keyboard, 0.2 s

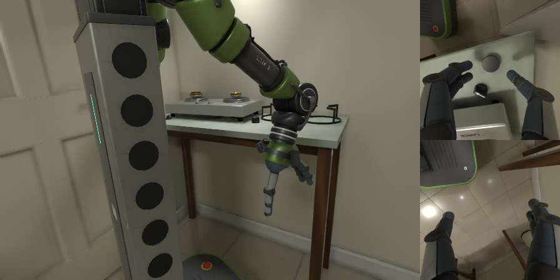R 178 305 529, 21 97 14, 80 -25 54, 126, tips 0 -75 146, 12 74 147, -12 74 147. L -326 182 1258, 2 100 -2, -59 3 81, 60, tips 0 39 146, 12 -38 147, -12 -38 147. Base. Camera 1056, -2 28 96, 100 6 0

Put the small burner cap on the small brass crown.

L> f18 x3 thumb 0 -2 -1 index 0 1 0 middle 0 1 0
